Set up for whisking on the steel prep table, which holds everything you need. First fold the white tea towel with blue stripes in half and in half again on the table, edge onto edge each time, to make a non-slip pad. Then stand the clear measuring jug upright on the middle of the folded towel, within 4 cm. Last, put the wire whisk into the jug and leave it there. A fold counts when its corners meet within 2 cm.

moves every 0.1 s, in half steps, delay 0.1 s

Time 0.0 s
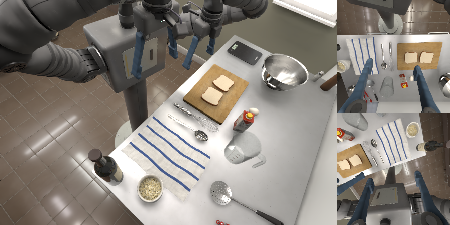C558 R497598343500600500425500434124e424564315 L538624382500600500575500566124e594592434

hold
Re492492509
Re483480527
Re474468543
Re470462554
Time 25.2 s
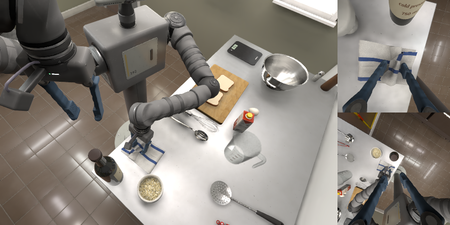C558 R458597298500600495400500500038e386570319 L480705317490599486420500560042e556653372

L505462498500500500483
L515450486
L526454471500500500471
L532480459
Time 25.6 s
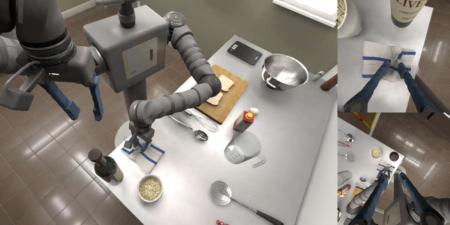C558 R458597298500600495400500500038e386570319 L482699316490599486420500560013e556648371

L533510454e500506500
L524536465
L513552480
L507554492
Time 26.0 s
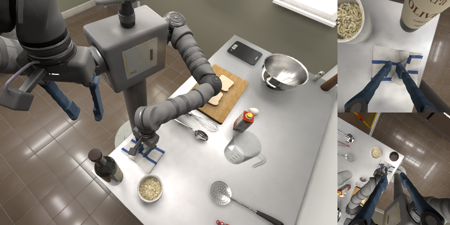C558 R458597298500600495400500500038e386570319 L486702310490599487420500560013e556650371

L503548499
L500530500
hold
L500506500
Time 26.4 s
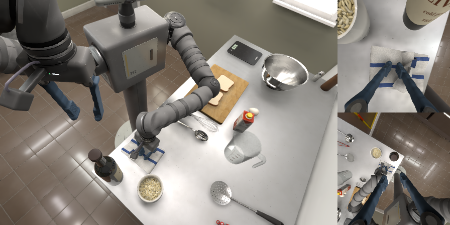C558 R458597298500600495400500500038e386570319 L486708310490599486420500560013e556654372

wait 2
L500502500500500500514
L497502501500500500528
L494502503
L489500508500500500540
L484500512500500500539
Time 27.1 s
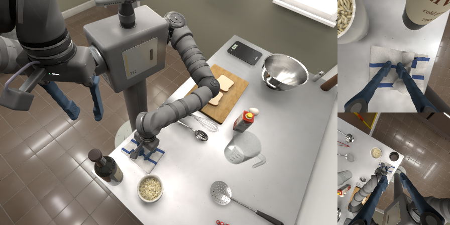C558 R458597298500600495400500500038e386570319 L485708310490599486420500560037e556654372

L483502514
L483504514
L483504514
L487504511
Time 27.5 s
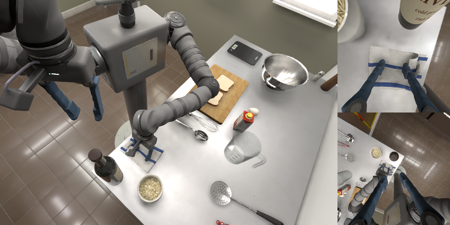C558 R458597298500600495400500500038e386570319 L483707312490599486420500560055e555654372

hold
hold
L497504501
hold
hold
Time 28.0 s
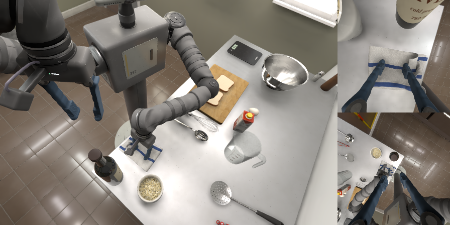C558 R458597298500600495400500500038e386570319 L482708313490599486420500560055e555654371

L500504500
L508504493
L516502488
L520500484501500503500
L519496483503500504493
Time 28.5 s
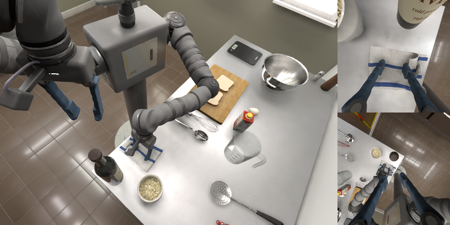C558 R458597298500600495400500500038e386570319 L484707311490599486420500560055e555653372

L502492488507500508500
L484488496508500514490
L467490502512500516500
L454492509511500518500
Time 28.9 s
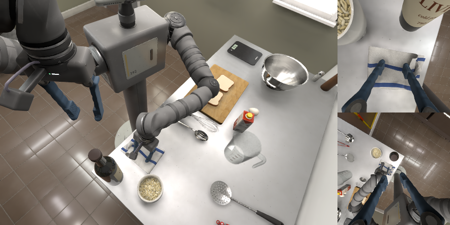C558 R458597298500600495400500500038e386570319 L482706310484598491420493560055e555654371

L447498514511500513500e472522493
L445500517507500508500
L445502520502500501500
L448502519496500495475
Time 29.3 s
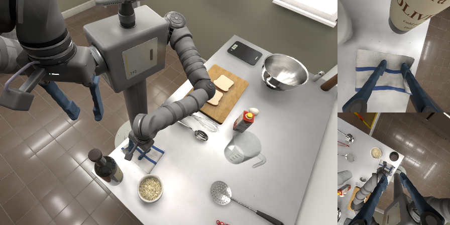C558 R458597298500600495400500500038e386570319 L474706312479598495421486559045e550656370

L453506519491500491500
L461508517489500487500
L472510514488500484500
L484508507488500484500e485478489
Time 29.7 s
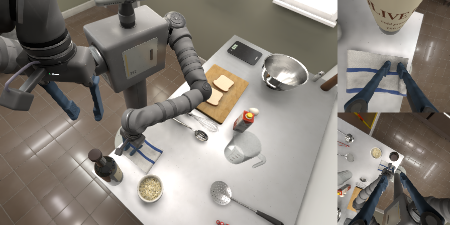C558 R458597298500600495400500500038e386570319 L468707315485598490420494560020e546656368

L494488506491500488500e494460490
L498464503
L501446503
L501442503
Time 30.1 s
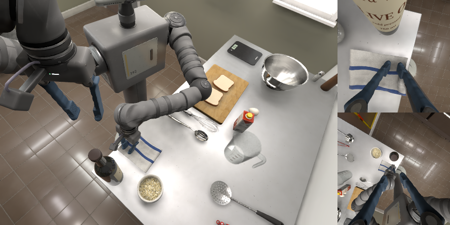C558 R458597298500600495400500500038e386570319 L467703316490598486420500560020e545649366

L502456501
hold
hold
hold
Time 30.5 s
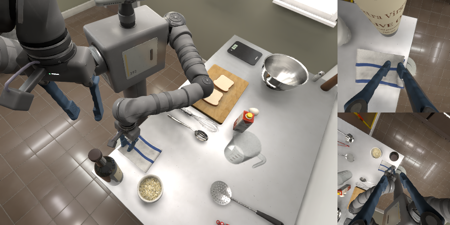C558 R458597298500600495400500500038e386570319 L467698316490598486420500560020e546645366

hold
hold
L496506495495500504500
L490512490488500509500
L485520487483500514500
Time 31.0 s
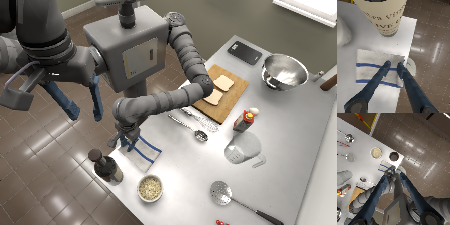C558 R458597298500600495400500500038e386570319 L466698316488598484420500560020e546647366

L480524487480500516500e519542515
L474530492481500513500e515532513
L473536499485500510500e509528509
L477534503
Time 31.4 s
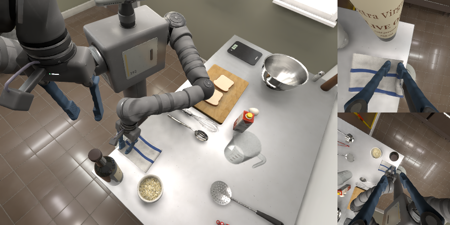C558 R458597298500600495400500500038e386570319 L463703314482595474420501560020e549652368

L485532506
L491526504
L496520503
L499498502
